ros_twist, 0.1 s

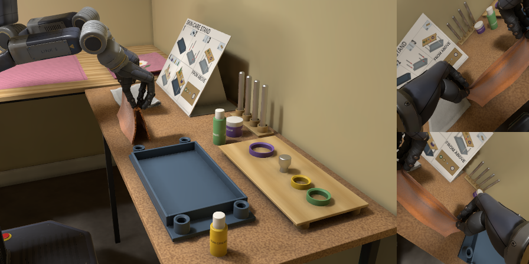R 417 -235 118, 2 0 -100, 99 15 2, 2, tips 16 29 124, 21 45 124, 4 45 124, -13 47 122, -27 49 109. L 428 -41 119, 1 0 -100, -96 27 -1, 1, tips 16 -30 124, 21 -47 124, 4 -46 125, -12 -47 122, -28 -49 110. Base. Camera 166 -1312 521, 34 85 -41, 93 -37 -1

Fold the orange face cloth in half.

right_twist: {linear: {x: -0.088, y: 0.004, z: 0.132}, angular: {x: -0.04, y: 0.03, z: -0.01}}
right_gripper: {position: 0.000}
right_thumb: {thumb_x: 0.000, thumb_y: 0.000, thumb_z: 0.000}
right_index: {index_x: 0.000, index_y: 0.000, index_z: 0.000}
right_middle: {middle_x: 0.000, middle_y: 0.000, middle_z: 0.000}
right_ring: {ring_x: 0.000, ring_y: 0.000, ring_z: 0.000}
right_little: {little_x: 0.000, little_y: 0.000, little_z: 0.000}
left_twist: {linear: {x: -0.089, y: -0.002, z: 0.129}, angular: {x: 0.06, y: 0.14, z: 0.00}}
left_gripper: {position: 0.000}
left_thumb: {thumb_x: 0.000, thumb_y: 0.000, thumb_z: 0.000}
left_index: {index_x: 0.000, index_y: 0.000, index_z: 0.000}
left_middle: {middle_x: 0.000, middle_y: 0.000, middle_z: 0.000}
left_ring: {ring_x: 0.000, ring_y: 0.000, ring_z: 0.000}
left_little: {little_x: 0.000, little_y: 0.000, little_z: 0.000}
cmd_vel: {linear: {x: 0.000, y: 0.000}, angular: {z: 0.00}}
